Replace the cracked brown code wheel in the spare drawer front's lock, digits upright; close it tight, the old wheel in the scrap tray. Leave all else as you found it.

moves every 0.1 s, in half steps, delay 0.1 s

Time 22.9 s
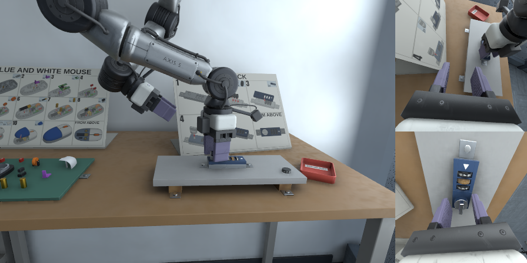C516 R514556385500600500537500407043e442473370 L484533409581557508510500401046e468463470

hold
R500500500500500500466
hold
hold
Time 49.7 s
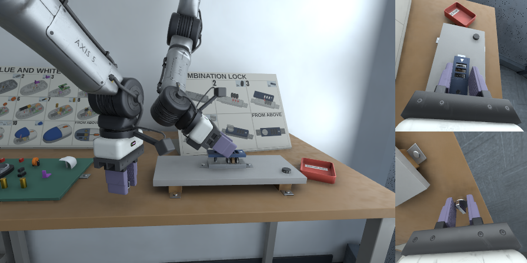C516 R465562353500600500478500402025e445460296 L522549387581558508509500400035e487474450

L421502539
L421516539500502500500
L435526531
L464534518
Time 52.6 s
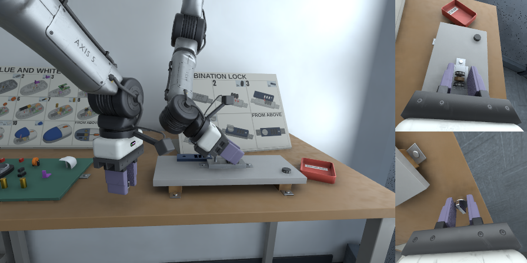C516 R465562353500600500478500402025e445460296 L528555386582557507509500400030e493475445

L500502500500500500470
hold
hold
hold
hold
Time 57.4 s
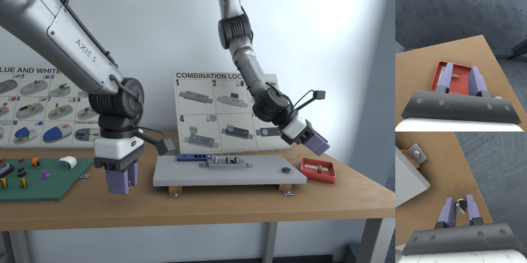C516 R465562353500600500478500402025e445460297 L585551393578556473467500405036e530471464

L442496469500466496500
L442498469499466494500
L440498468499466494500
L440498468500466496500
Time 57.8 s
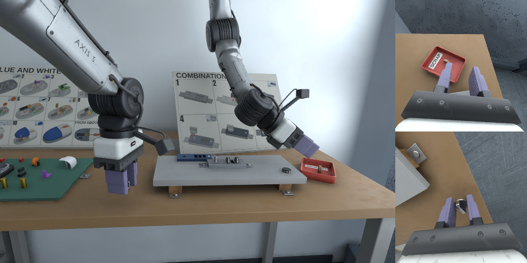C516 R465562353500600500478500402025e445460297 L572550387584553493492500400037e518475452

L442498469500466496500
L449500472500468496500
L454500476500474496500
L464498482501480497500
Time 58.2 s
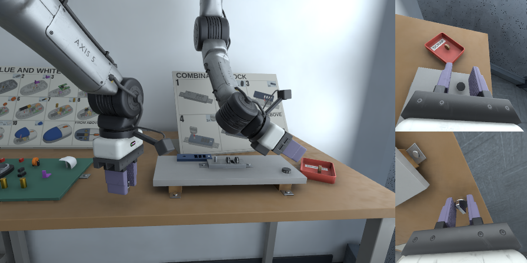C516 R465562353500600500478500402025e445460297 L561550381585551512514500401037e509476438

L477498488500486500500
L489498493
L497500499500498500500
hold
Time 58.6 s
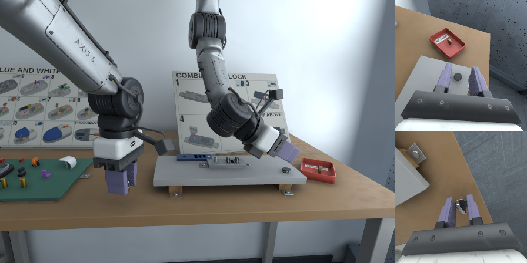C516 R465562353500600500478500402025e445460297 L558549379584551518521500402037e507476434

hold
L504514500501502497497
L507528500501504495500
L509530499501506495500
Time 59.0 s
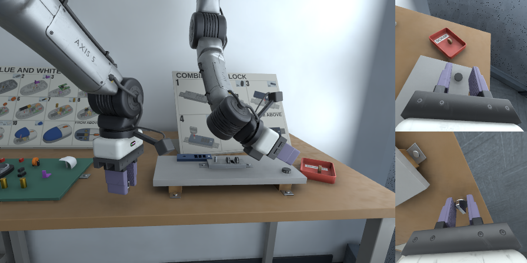C516 R465562353500600500478500402025e445460297 L559552379586548517519500402037e508475431

L507526500501504497500
L505522501
L503518501
hold
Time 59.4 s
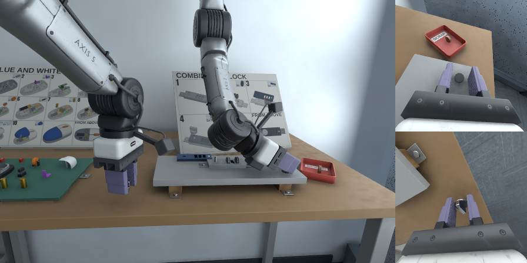C516 R465562353500600500478500402025e445460297 L560557379587547516518500402034e511474426

hold
hold
L501502502
L501502502500500500466
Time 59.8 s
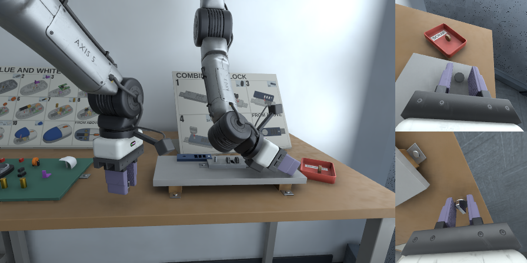C516 R465562353500600500478500402025e445460297 L560558379587547516518500402034e511474425

L500500500
hold
hold
hold
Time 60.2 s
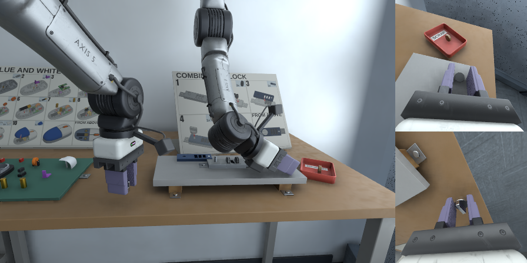C516 R465562353500600500478500402025e445460297 L560558379587547516518500402021e511474425

hold
hold
hold
L500490500499500505500
L502480499498500513500
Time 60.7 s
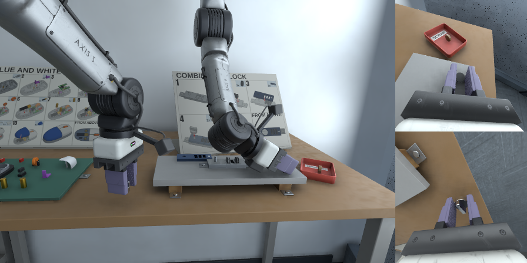C516 R465562353500600500478500402025e445460297 L560557379587548515518500402020e511474425

L505482504498502533500
L506490503495502551500
L508496502492502565500
L506500499490502571500e521500536
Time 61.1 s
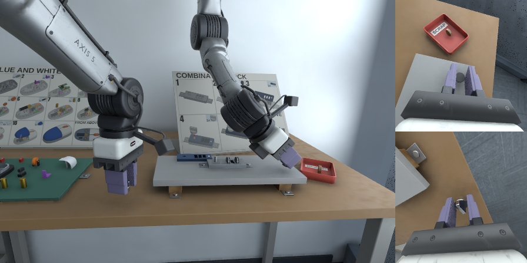C516 R465562353500600500478500402025e445460296 L561554380564575513516503401020e509476439

L506504499490504571500
L506508499490504571500
L502512499489504573500
L501512497489504573500
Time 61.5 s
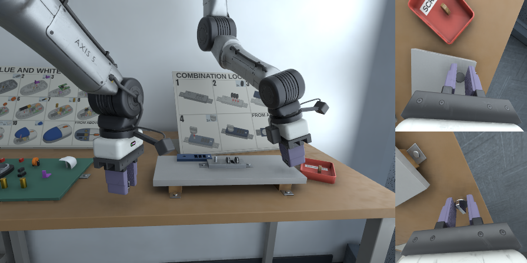C516 R465562353500600500478500402025e445460297 L562555380525597506513503401020e515476442

L500512500490504566500
L499512498490502559500
L497512499493502543500
L499510498495502528500
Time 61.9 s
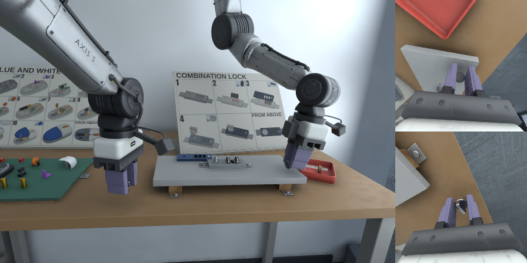C516 R465562353500600500478500402025e445460297 L562558379479598498509500400020e527474438

L497512502
L498512501500500504520
hold
hold
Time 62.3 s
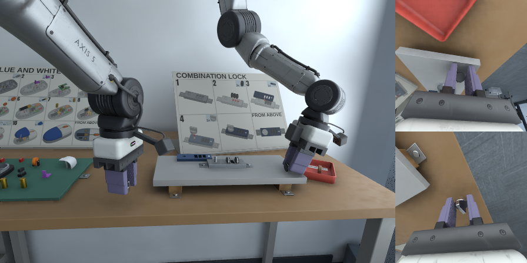C516 R465562353500600500478500402025e445460297 L562560379471596497509500400020e531472434

hold
hold
hold
hold
